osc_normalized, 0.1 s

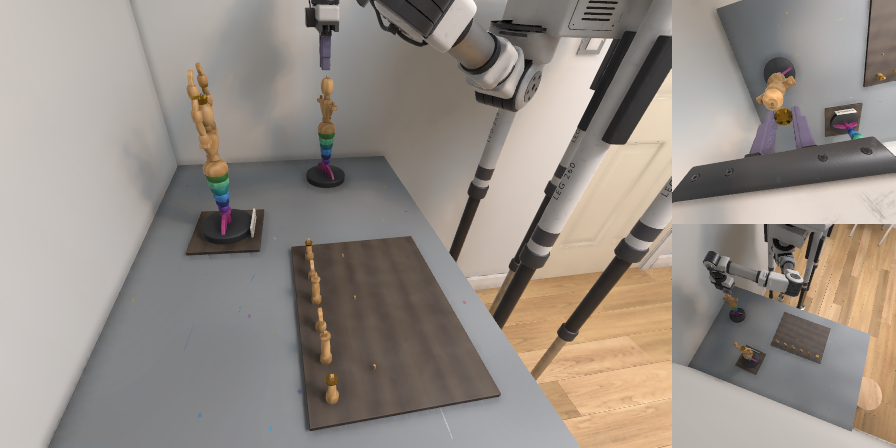R 621 -172 333, -1 0 -100, -8 100 0, 23. Base. Camera 679 697 495, -9 -79 -60, -100 9 3

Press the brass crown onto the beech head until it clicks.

[-0.001, -0.015, 0.004, -0.002, -0.003, -0.007, 0.73, 0.000, 0.000, 0.000]
